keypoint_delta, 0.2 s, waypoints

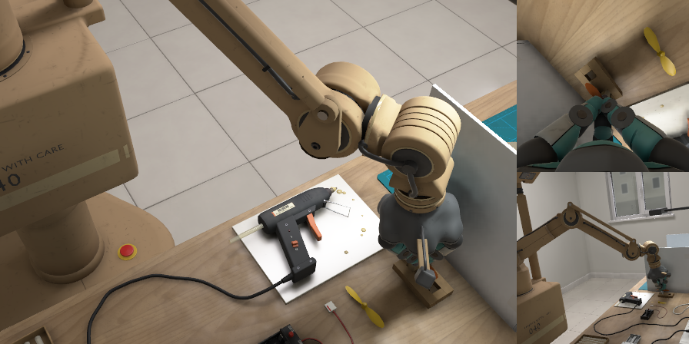R 219 671 427, 19 98 -3, -79 17 59, 0, tips 0 -10 119, 6 4 118, -4 3 117. Camera 1473, 0 76 65, 100 0 0

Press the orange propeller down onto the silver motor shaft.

R500505500501501500501501500t500505497i493496494m499501500
